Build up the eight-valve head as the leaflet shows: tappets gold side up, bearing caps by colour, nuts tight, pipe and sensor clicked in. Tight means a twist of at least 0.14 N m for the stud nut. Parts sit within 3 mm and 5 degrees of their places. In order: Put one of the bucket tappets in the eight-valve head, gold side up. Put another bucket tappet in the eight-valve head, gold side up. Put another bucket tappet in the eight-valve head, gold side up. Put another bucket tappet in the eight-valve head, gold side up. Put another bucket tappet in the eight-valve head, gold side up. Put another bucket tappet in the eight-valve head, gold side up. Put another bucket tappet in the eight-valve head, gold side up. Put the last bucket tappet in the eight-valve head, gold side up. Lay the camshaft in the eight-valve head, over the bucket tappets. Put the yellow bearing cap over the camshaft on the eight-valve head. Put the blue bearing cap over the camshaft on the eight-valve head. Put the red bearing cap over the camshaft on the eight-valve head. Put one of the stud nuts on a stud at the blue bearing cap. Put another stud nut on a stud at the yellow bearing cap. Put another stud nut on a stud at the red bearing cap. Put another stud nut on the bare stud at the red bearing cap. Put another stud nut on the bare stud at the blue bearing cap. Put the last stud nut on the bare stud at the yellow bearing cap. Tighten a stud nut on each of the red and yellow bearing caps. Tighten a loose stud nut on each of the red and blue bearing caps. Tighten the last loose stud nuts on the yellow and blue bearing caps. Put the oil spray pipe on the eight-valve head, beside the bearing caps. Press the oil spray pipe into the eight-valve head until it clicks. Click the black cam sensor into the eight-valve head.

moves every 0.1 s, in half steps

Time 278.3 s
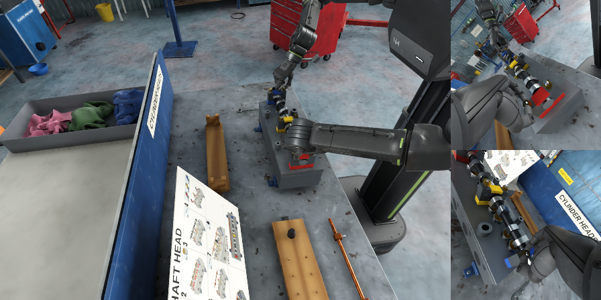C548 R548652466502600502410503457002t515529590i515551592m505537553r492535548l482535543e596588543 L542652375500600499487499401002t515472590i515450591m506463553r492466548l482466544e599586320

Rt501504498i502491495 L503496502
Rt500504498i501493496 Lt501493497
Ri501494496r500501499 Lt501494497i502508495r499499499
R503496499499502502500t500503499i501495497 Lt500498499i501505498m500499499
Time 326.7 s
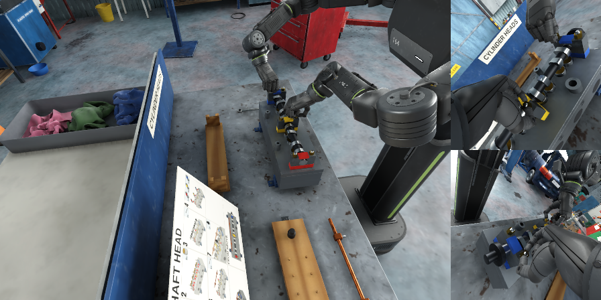C548 R535651464500600499553499415002t515528590i515550591m505536562r492534555l482533549e577586524 L551651420500600500597500477004t515474590i515451591m506464562r492467555l482467550e583588341

R502498501503574499500t503522485i505479484r500500497l501500498 L502500501498576499500t503478487i505520486r500500497l501500498
R502498501502612501500t503523485i505478484m500500497l501500498 L502500501498612499500t502480488i504518487m500500497l501500498e511436462
R501498503500632500500t503521487i505480486r500500498e551468568 L503500502500632500500t503478486i504520486m500500497r500500498l501500498
R501498503497630501500t502518489i504482489m500500497r500500498l500500498 L504500501503630499500t503481488i504518488r500500498
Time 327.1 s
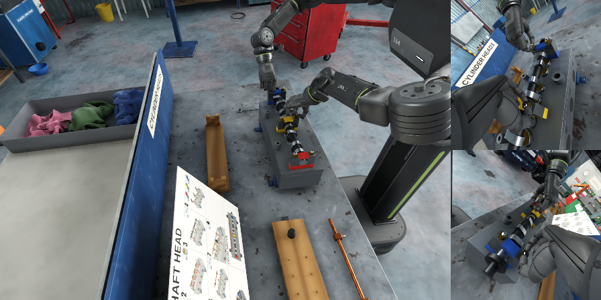C548 R534651464499600502506502400002t515529590i515550591m505536558r492534552l483533547e583583532 L552651421501600499574498433002t514472590i516451591m506464558r492467552l483467547e584580337

R503500502497614501500t501515491i503485491r500500498l500500498 L502500501503614502500t503484491i503516490m500500497r500500498l500500498e480398537
R504498501494596501500t500511494i502488494m500500497r500500498 L496498499505594503500t504488493i502515492r500500498l500500498e491468518
R504498501494586501500t499508495i502490495r500500498l500501498e516486516 L494498501504582505500t505491496i502512494m500500498r500500498
R506500499497586501500t499507496i501492496m500500498r500501498 L494498501502584504500t504493497i501509496m500500498r500499498l500499498e504578493
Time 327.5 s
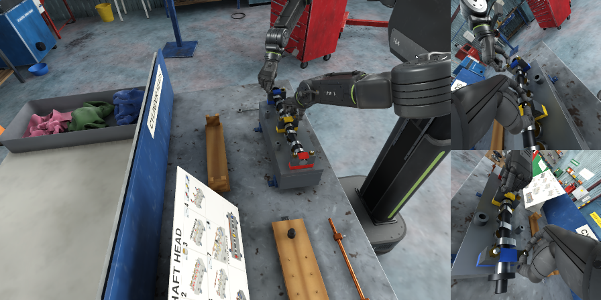C548 R534651465500600501454501411002t516529590i515550591m505536555r492534550l482533545e587576537 L552652421501600499529498404002t513472590i517451591m506464555r492467550l482467545e582571339

R506500499498598499500t499505497i501493497m500501499 L499498502502598501500t502495498i500507497m500499498
R503500499499612502500m500501499r500501499l500501499 L503498502503612499500t500496498i499505497
R502498501498628503500t501506497i502490495m500501499r500501499e484542480 L505498503504628498500t500497499i500504498r500499499l500499499e477564567
R502496501498634506500t501505498i502492496 L506498502504634498500t500498499i500503498e467536589
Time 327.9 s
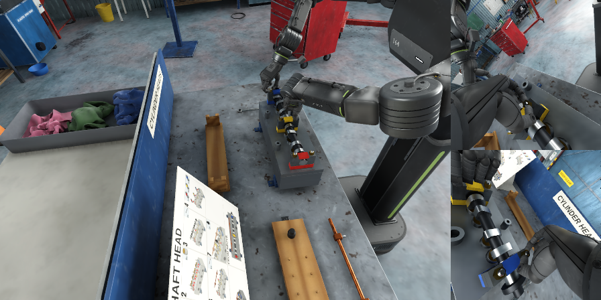C548 R535652465502600501410502456002t514529589i515551592m505537553r492535548l482534543e588582538 L551652421499600498467498406003t516473590i515451591m506463553r492466548l482466543e581584343

R500494500498606506500t500502499i500497499 L505496503504608498500t500499500i501502500
Rt499500500i499501500m500499501r500499501l500499501 L503496502504562498500t500501500i501500500r500501501l500501501
R501496498501488503500t499499500i499502500 L502496501501488498500t500501500i501499500e499494497
R501498498502422501500t500499500i500503500 L501498498500422500500t500502500i500498500
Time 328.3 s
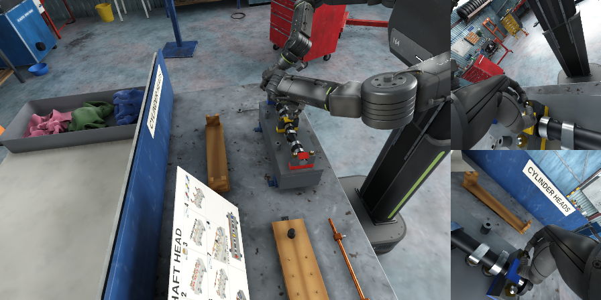C548 R535651465500600500400500497004t514527590i515551592m505537553r492534548l482534544e585585534 L551651421500600500431500428005t516474590i516450592m506463553r492466548l482466544e578586351

R501498498500378500500t500498500i499503500e528460533 L501498498500380500500t500502500i500497500e529466421
R502498497499362502500t500497500i499504500 L502498497502362501500t499504500i499496500
R499494497496374502500m500500501r500500501e494432501 L501496498504374501500t499502500i499496500m500501503r500500502l500500501e517426453
R496492499495396504500m500500502l501500501 L503496499507394500500m500501506r500500503l500500503
